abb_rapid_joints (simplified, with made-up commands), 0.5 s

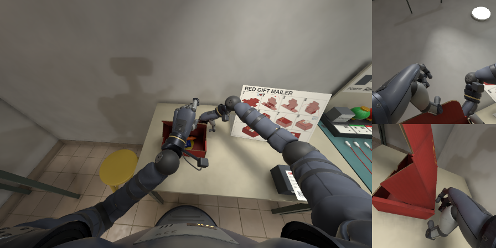R joints 52 30 -57 73 88 -68 -39, 562 -104 842, -19 7 -98, 34 94 0, 34, tips 15 13 109, 15 80 110, 6 44 75, -10 40 66, -21 39 59. L joints 12 13 -51 130 -45 -44 59, 472 -45 1075, 80 -42 -42, -44 5 -89, 34, tips 16 -13 110, 15 -80 111, 6 -44 75, -10 -40 66, -22 -39 60. Torso joints 709. Base. Head 0 50. Camera 125 1 1417, 64 0 -77, 0 -100 0
T_ROB_R: MoveAbsJ [52.1,30.0,-56.8,72.7,88.0,-68.0,-39.5], v10, fine, tool0;
T_ROB_R: g_MoveTo 34.3;
T_ROB_R: Set_thumb [15.2,12.8,109.0];
T_ROB_R: Set_index [15.2,80.3,110.5];
T_ROB_R: Set_middle [6.4,43.9,74.8];
T_ROB_R: Set_ring [-9.9,40.3,66.2];
T_ROB_R: Set_little [-21.5,39.0,59.4];
T_ROB_L: MoveAbsJ [12.2,13.5,-50.8,130.4,-45.3,-44.3,59.0], v10, fine, tool0;
T_ROB_L: g_MoveTo 33.9;
T_ROB_L: Set_thumb [15.5,-13.1,109.7];
T_ROB_L: Set_index [15.2,-80.4,110.5];
T_ROB_L: Set_middle [6.2,-43.7,74.6];
T_ROB_L: Set_ring [-10.0,-40.2,66.0];
T_ROB_L: Set_little [-21.6,-38.9,59.8];
Set_torso [709.4];
Set_base [0.0,0.0,0.0];
Set_head [0.1,50.1];

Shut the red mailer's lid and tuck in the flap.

T_ROB_R: MoveAbsJ [51.7,30.2,-56.8,73.4,87.9,-67.8,-39.1], v10, fine, tool0;
T_ROB_R: g_MoveTo 34.2;
T_ROB_R: Set_thumb [15.6,12.8,109.0];
T_ROB_R: Set_index [15.2,80.7,111.3];
T_ROB_R: Set_middle [6.4,43.9,74.7];
T_ROB_R: Set_ring [-9.9,40.4,65.8];
T_ROB_R: Set_little [-21.1,39.3,59.2];
T_ROB_L: MoveAbsJ [2.8,13.8,-49.1,127.1,-67.0,-31.8,73.5], v80, fine, tool0;
T_ROB_L: g_MoveTo 34.1;
T_ROB_L: Set_thumb [15.7,-13.3,109.8];
T_ROB_L: Set_index [15.2,-80.3,110.7];
T_ROB_L: Set_middle [6.0,-43.6,74.6];
T_ROB_L: Set_ring [-10.1,-40.4,65.8];
T_ROB_L: Set_little [-21.2,-39.1,59.7];
Set_base [-0.1,0.0,0.0];
Set_head [0.2,50.0];
